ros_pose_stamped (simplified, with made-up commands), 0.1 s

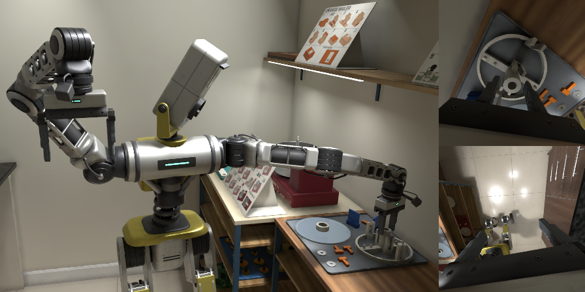R 402 -280 517, 0 0 -100, 0 -100 0, 110. L 244 733 90, 0 0 -100, 19 -98 0, 51. Base. Camera 1205 -299 749, -89 36 -27, 36 93 2
right_pose: {position: {x: 0.4024, y: -0.2797, z: 0.5166}, orientation: {x: -1.000, y: 0.000, z: 0.000, w: 0.000}}
right_gripper: {position: 0.1100}
left_pose: {position: {x: 0.2441, y: 0.7326, z: 0.0899}, orientation: {x: 0.995, y: 0.096, z: -0.001, w: 0.001}}
left_gripper: {position: 0.0511}
base: {forward: 0.0000, left: 0.0000, turn_left: 0.000}

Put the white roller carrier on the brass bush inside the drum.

left_pose: {position: {x: 0.2439, y: 0.7325, z: 0.0899}, orientation: {x: 0.995, y: 0.096, z: 0.002, w: -0.002}}
left_gripper: {position: 0.0111}
base: {forward: -0.0002, left: 0.0000, turn_left: 0.000}
